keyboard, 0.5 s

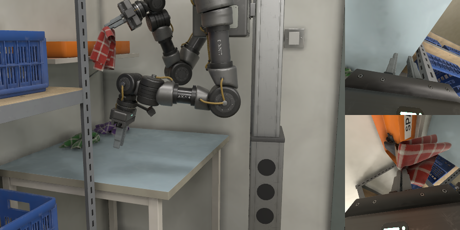R -249 -59 1591, -86 47 -20, 48 87 -4, 2. L -185 337 1313, -23 97 6, -21 1 -98, 26. Base. Camera 1236, 0 18 98, 100 1 0

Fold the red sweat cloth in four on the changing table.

R> d5 f40 s1 k1 e1 l4
